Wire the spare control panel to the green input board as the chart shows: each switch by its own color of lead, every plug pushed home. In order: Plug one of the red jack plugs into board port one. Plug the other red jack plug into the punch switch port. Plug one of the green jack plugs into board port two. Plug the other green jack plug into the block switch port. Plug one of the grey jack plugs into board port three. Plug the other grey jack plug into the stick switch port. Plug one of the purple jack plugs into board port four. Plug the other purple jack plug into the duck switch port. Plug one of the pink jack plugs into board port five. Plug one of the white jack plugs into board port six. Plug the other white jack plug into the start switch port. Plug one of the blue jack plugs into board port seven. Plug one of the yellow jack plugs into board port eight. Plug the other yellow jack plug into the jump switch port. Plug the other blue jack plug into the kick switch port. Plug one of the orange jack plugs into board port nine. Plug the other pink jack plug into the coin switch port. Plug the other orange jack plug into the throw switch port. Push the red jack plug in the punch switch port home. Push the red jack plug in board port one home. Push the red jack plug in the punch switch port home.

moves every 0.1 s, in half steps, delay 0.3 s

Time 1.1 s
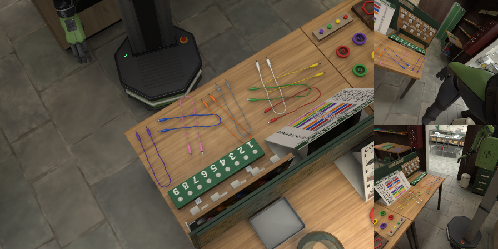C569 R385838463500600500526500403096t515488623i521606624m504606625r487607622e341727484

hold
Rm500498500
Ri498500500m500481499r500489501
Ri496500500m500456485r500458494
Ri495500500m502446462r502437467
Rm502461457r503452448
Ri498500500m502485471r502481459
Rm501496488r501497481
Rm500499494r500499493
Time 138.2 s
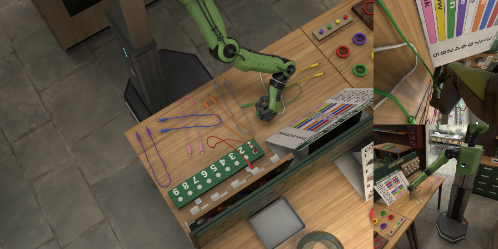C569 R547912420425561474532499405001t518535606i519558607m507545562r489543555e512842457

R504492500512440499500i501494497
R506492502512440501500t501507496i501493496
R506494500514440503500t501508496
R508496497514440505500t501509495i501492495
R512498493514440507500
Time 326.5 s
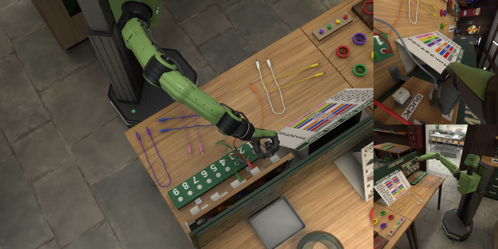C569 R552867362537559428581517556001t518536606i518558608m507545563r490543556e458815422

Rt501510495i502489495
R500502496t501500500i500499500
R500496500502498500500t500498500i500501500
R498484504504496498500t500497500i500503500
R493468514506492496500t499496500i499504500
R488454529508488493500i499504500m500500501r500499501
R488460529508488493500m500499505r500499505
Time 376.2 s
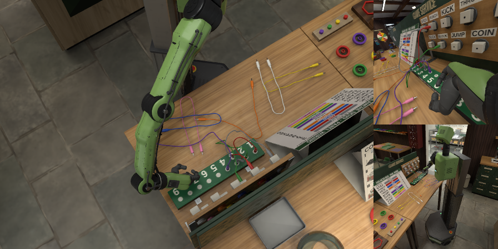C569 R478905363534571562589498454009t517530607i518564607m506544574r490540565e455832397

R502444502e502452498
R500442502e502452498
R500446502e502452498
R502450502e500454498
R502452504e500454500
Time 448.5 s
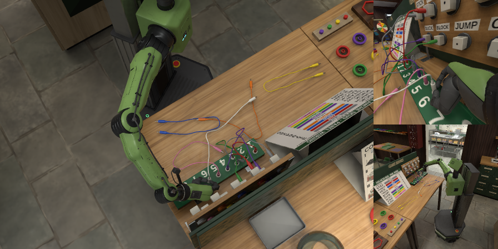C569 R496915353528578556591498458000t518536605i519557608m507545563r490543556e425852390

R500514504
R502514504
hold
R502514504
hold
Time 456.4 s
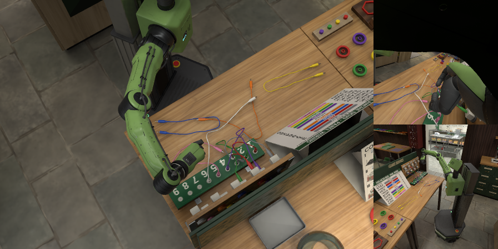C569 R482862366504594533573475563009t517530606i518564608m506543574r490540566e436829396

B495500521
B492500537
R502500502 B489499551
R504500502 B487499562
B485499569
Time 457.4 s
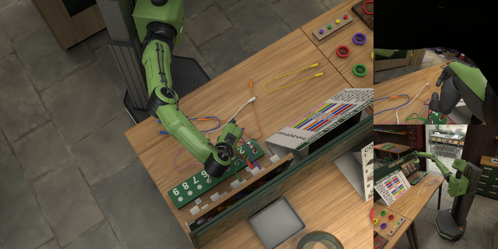C569 R515862385494594533553475581009t517530606i518564608m506543574r490540566e459829399

B492499541
R500500498 B495500526
R500500498500500500500
R498500496
hold
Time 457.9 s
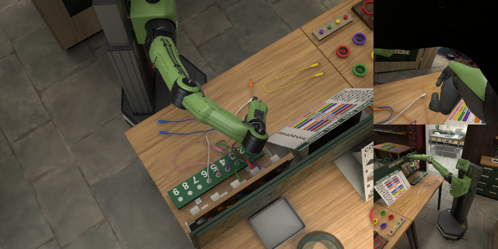C569 R535862404487594531535475590009t517530606i518564608m506543574r490540566e480829408

hold
hold
R514534523499478488500
R525568546496458474500
R534584562496448468500
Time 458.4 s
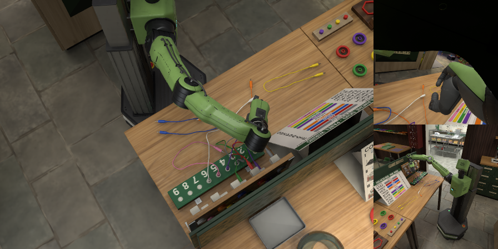C569 R535862404487594531535475590009t517530606i518564608m506543574r490540566e480829408

R535586570496450466500
R531588576496450466500
R527590578496452464500
R521588579500454462500
R513586575501454460500
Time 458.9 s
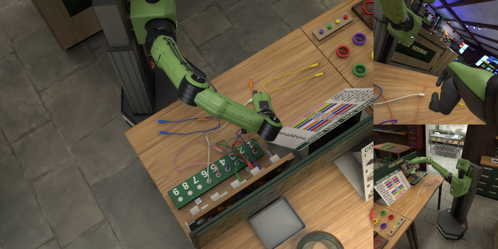C569 R543881417500597525492475596009t517530606i518564608m506543574r490540566e485829410

R506578568505456458500
R502570560507460455500
R499558550509464455500
R499546540509470459500
R500526524504482474500
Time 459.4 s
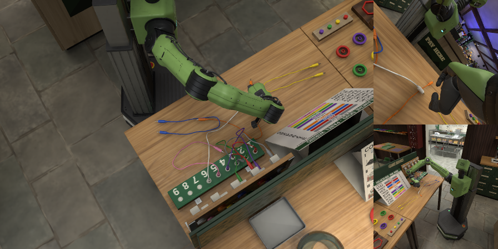C569 R548904437523593530446487583009t517530606i518564608m506543574r490540566e492828414

R501508508501494490500
hold
hold
hold
hold
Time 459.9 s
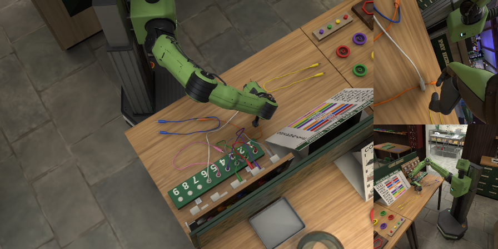C569 R549912445538584539430498571009t517530606i518564608m506543574r490540566e492830414

hold
R485516491510494495500
R473532484519488491500
R477538485
R492534495502498496500
R500526502
R500520504496500498500
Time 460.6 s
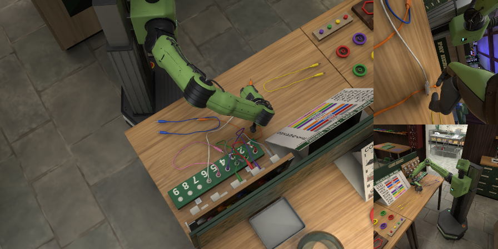C569 R545916443539578548426496568009t517530606i518564608m506543574r490540566e490834410

R500510500
hold
hold
hold
hold
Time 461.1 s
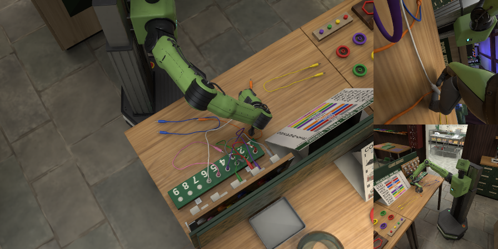C569 R545921442540578547426498567009t517530606i518564608m506543574r490540566e491837410

hold
hold
R498502500t500504500i500495500
R498502498
R498502498i500495500
R498500500500500500500t500502500i500495500
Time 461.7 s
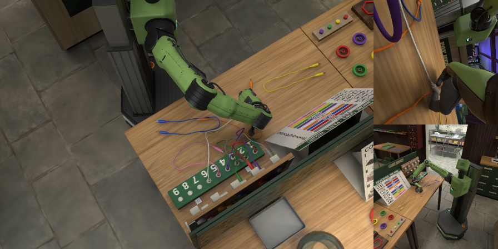C569 R545921442540579547426498567007t517531607i518563608m506543574r490540566e491837410

Rt500502500i501495500
Rt500498499i500499499
Rt501507496i502492495m500500498r500500499
R500498500500500500500t502516491i503485490m500500497r500500497
Rt503521488i504481487m500500497
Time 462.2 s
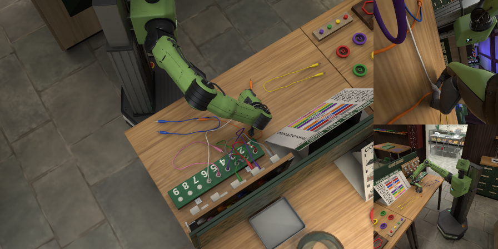C569 R544922442540579547426497567002t517534607i518558609m506543574r490540566e491837410

R500498500t503519489m500500497r500500497
R500498500m500500497r500500497
R500496500m500500497
R500486500502500502500m500500497r500501497
R500474500
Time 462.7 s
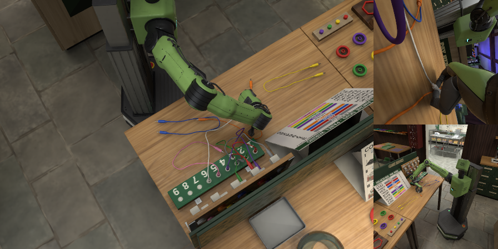C569 R545921442540578547426497567000t517536605i519556607m506544570r490540562e491837410

R500454500504498504500t503518489m500500497r500501497
R500442500506498504500
R498458500504498502500m500500497r500501498
R498484500
hold
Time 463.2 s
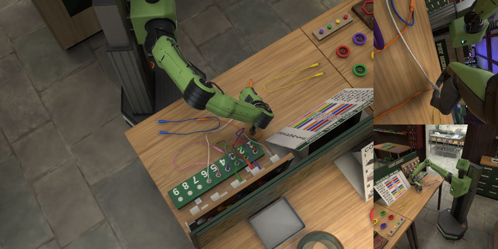C569 R545914442538578550426494567000t517536605i519556607m506544566r490542557e490835410

Rm500501499r500501499
hold
R498490502e500490500
R500476502e500476500
R500460500e500462500
R500448500e498456500
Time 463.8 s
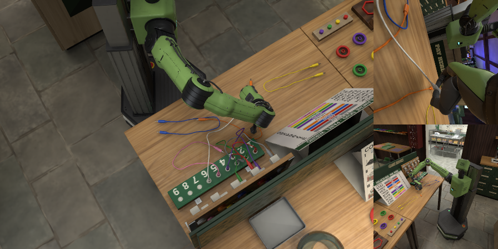C569 R545910442537577551425493566000t518536605i519556607m506544563r490543555e488834410

R498444500e498452500
R498450500e498454500
R498454500e500456500
R498460500e502456500
R498470500e504462500
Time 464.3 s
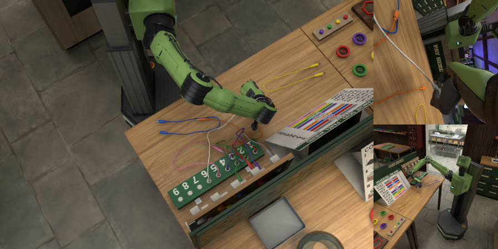C569 R545898442537577551425492566000t518536605i519556607m506545563r490543555e488821410

R498484500
hold
hold
R502498500
hold
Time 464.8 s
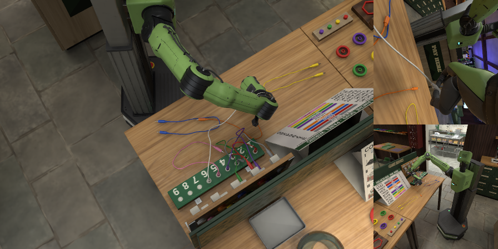C569 R544890442537577551425492566000t518536605i519556607m506545563r490543555e488814409

hold
hold
hold
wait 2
R475460518509502515500
R448424531518502529500
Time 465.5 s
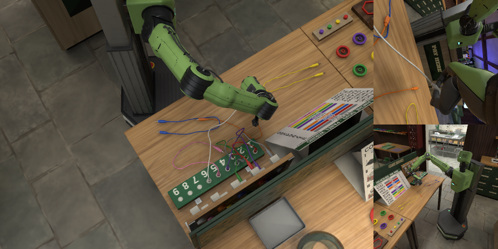C569 R545890442537577551425493566000t518536605i519556607m506545563r490543555e488814409

R430410533522498535500
R421418525522494537500
R415428516523486539500
R416440507518482537500
R446464503512486523500
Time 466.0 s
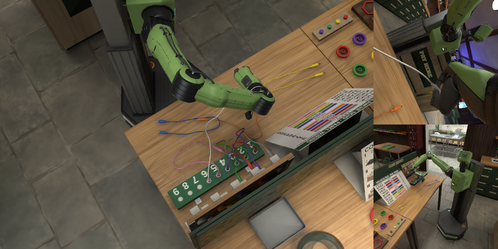C569 R533875448522576561429470564000t518536605i519556607m506545563r490543555e481813407

R478488501
hold
R498500500
hold
hold
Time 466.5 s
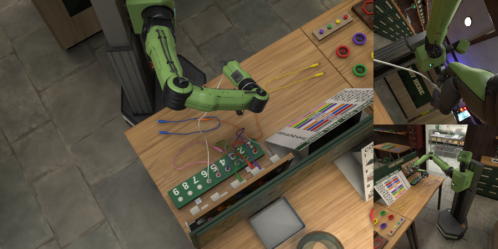C569 R519865450501572570432449553000t518536605i519556607m506545563r490543555e473817402

hold
B502500494
B506500484
B512500470
B516499457
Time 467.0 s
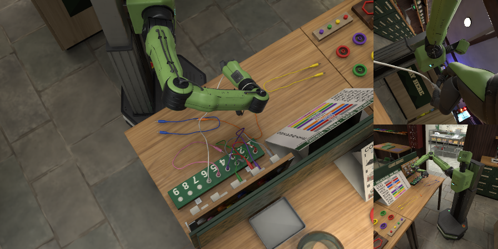C569 R519865450500571570432449552000t518536605i519556607m506545563r490543555e473817402

B520499446
R500500498 B524499437
B527498430
B529498424
B530498422
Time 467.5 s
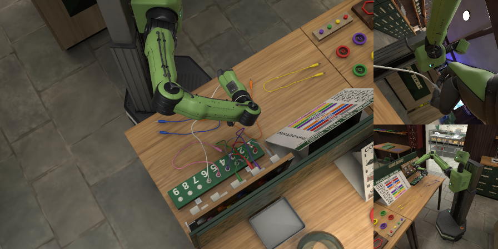C569 R516865439510571569440449561000t518536605i519556607m506545563r490543555e465817398

R500500500500502500500 B530498421
B530498422
R498498500500500500500 B529498425
B526498431
R500500502 B523498439
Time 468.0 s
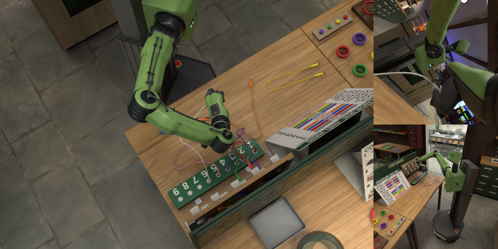C569 R504865415531571563462449577000t518536605i519556607m506545563r490543555e441817392

B519498450
B515499462
B510499475
B506499487
hold
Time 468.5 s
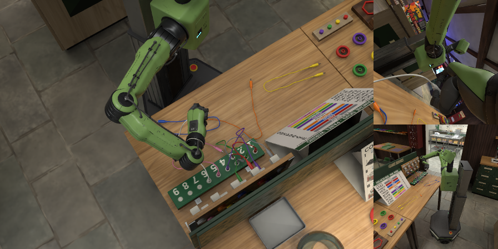C569 R492865403543571556478449583000t518536605i519556607m506545563r490543555e427817392

hold
B500500500
hold
hold
hold
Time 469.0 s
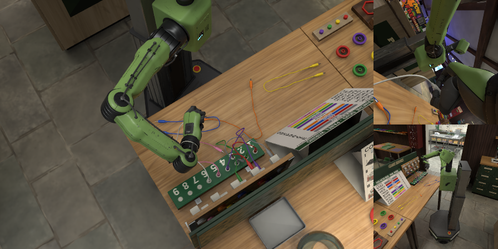C569 R490865401545571554480449584000t518536605i519556607m506545563r490543555e424817392

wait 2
R485496455504514506500
R466494408507528512500
R455496389505538512500
R455498391503540512500
R461500392497546514500
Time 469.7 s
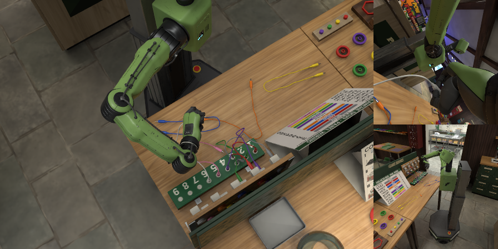C569 R490865397546572553484448584000t518536605i519556607m506545563r490543555e423819392

R467502394493550514500
R473506396491552515500
R479510397489552513500
R488510401487554513500
R496510402487554513500
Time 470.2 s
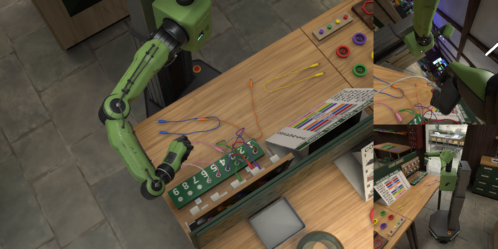C569 R478864368555577534523447582000t518536605i519556607m506545563r490543555e419826392

R506508405487554511500
R512508407487554509500
R515504415486550507500
R515502429488542505500
R511500459492524503500
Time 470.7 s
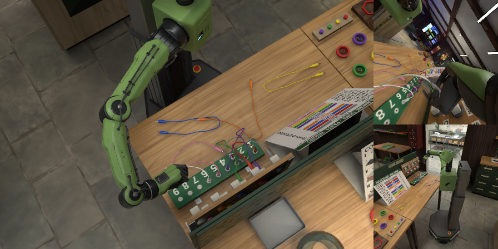C569 R475867341553585499565460565000t518536605i519556607m506545563r490543555e420827391

R505500484
R502498496498502500500
hold
hold
R502500500
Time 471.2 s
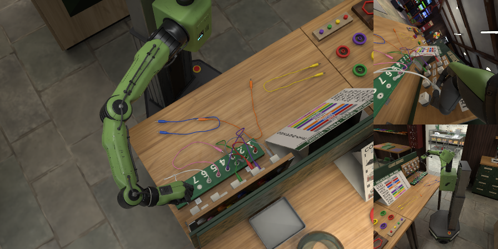C569 R477868326547586478583467546000t518536605i519556607m506545563r490543555e421826391

hold
hold
hold
hold
hold
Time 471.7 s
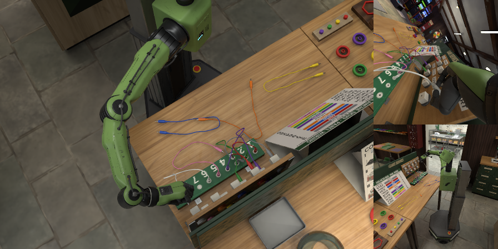C569 R477868325547586477583467546000t518536605i519556607m506545563r490543555e421826391

hold
R506500500495492520500
R514500497490484539500
R518500495490486535500
R514500493493492520500
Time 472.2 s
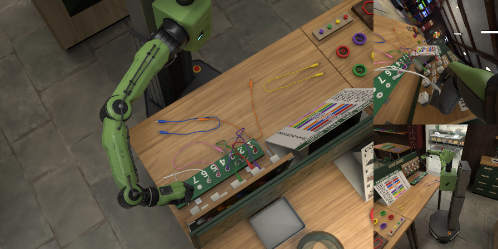C569 R477868325546586478583468546000t518536605i519556607m506545563r490543555e421826391

R504500494497498508500
hold
hold
hold
hold
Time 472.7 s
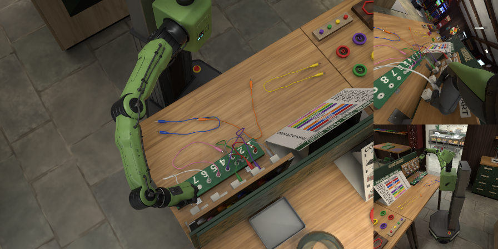C569 R479869324528593475583489554000t518536605i519556607m506545563r490543555e433818389

hold
hold
hold
hold
hold
hold
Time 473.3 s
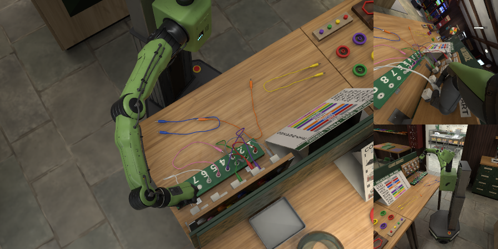C569 R479869324528593475583489554000t518536605i519556607m506545563r490543555e433818389

R498500500500502496500
R498502500499502490500
R500502500497502492500
R504500498498500498500
R506500494496500504500
R507500492496500506500t502518490i504481487
R506496494496500506500
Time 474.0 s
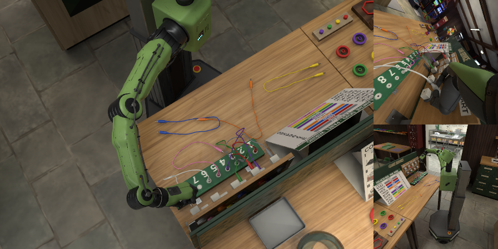C569 R479869324532591474583486553000t518536605i519556607m506545563r490543555e430819389

R504494496496500504500
hold
hold
hold
hold
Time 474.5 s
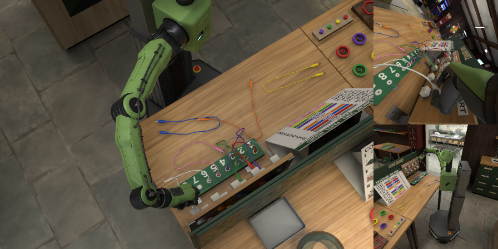C569 R480869322528592471584491554000t517536605i519556608m506545563r490543555e433818389

R504498496498500504500
R507496492495500508500
R507498490495500508500
R505502492496500506500
R506502494
R508500493498500502500
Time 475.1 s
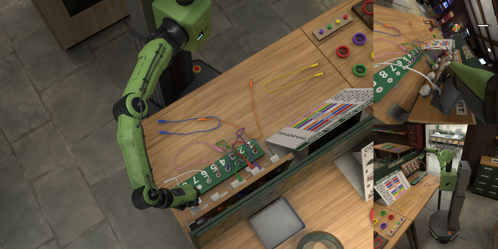C569 R481868321525592469584495554000t518536605i519556608m506545563r490543555e435817388

R508498493498500504500
R505498492498500504500
R505500492
R503500492498500502500
R504500494498500502500
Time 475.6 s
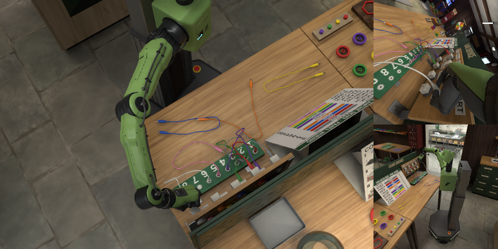C569 R481868320522592468584499554000t518536605i519556608m506545563r490543555e437816388

hold
hold
R502500496t501514493i503485490
R500498498502500500500t500505498i501494497
R494484504504498500500t500499500i500501500
R489466515510494497500t500498500i500502500
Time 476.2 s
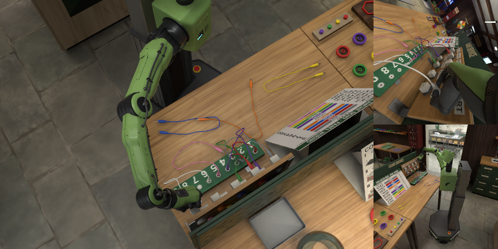C569 R482868319521592467584501554000t518536605i519556608m506545563r490543555e439816388

R476452538518490495500t500496501i500502499e488492505
R462450559526484494500t500494501i499506500m500499503r500499503
R449456575534478492500t500497500m500499506r500499505
R449462575536476492500t499498500m500500506r500499505
R465480552526484494500m500500506r500499505
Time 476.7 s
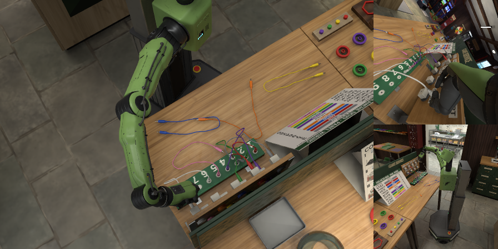C569 R479861325525594476581494559004t518533606i519559608m506545563r490543555e437814388

R485494523m500500505r500499505
Rm500500504r500499504
R502500502r500499503
hold
hold
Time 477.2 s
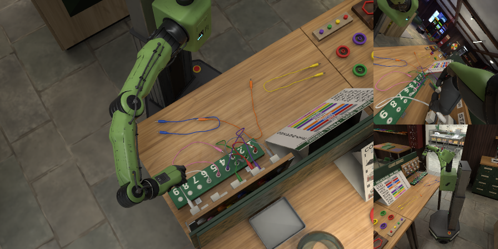C569 R470855338531595499572477566008t517530606i518564608m506543572r490541564e432816390

R500498502m500500501
R500492500e500494500
R500482500e500484500
R500474500e500474500
R500466502e500466500
R500460500e500460500
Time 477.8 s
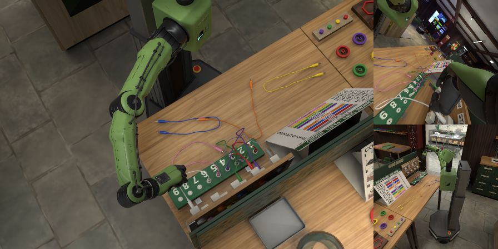C569 R470854338531595499572477566008t517530606i518564608m506544574r490540566e432816390

R500454500e500456500
R502446500e500452502
R502444502e500452502
R500450500e500454500
R500456500e500456500
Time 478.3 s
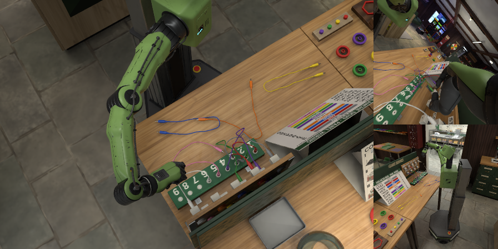C569 R470843338531595499572477566008t517530606i518564608m506544574r490540566e432806390

R500454500e500454500
R500454500e500456500
R500454500e500456500
R502454500e500456500
R502454500e500454500
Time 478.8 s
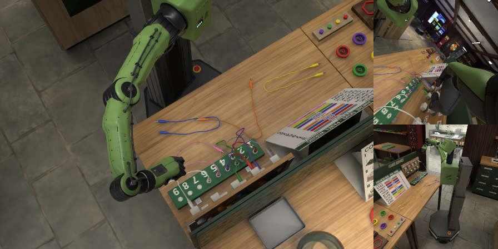C569 R470830338531595499572477566008t517530606i518564608m506544574r490540566e432793390

R500454500e500454500
R500454500e500454500
R500454500e500454500
R502454500e500454500
R502454500e500454500
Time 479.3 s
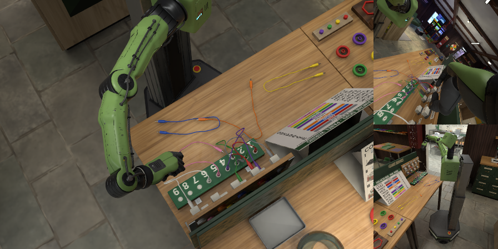C569 R470817338531595499572477566008t517530606i518564608m506544574r490540566e432781390

R500454500e500454500
R500452500e500454500
R500454500e500456500
R500454500e500456500
R500452500e500454500
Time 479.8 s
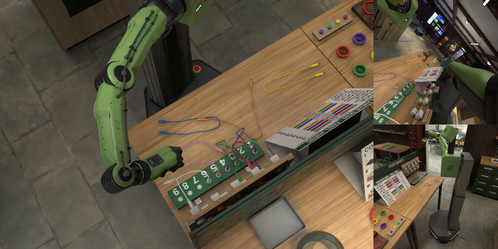C569 R470805338531595499572477566008t517530606i518564608m506544574r490540566e432768390

R500454500e500454500
R502454500e500454500
R502454500e500454500
R500454500e500454500
R500460500e500458500
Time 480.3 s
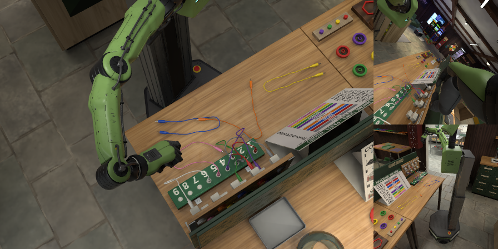C569 R470793338531595499572477566008t517530606i518564608m506544574r490540566e432756390

R500470500e498464498
R500480500e500476500
R500488500
hold
hold
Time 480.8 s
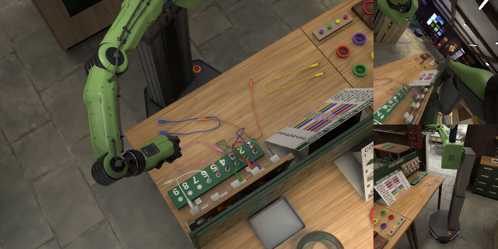C569 R470782338531595499572477566008t517530606i518564608m506544574r490540566e432743390

hold
R507548482502518500500
R512598463502536500500
R509626455504542500500e470552494
R503628458504544502500e470542494
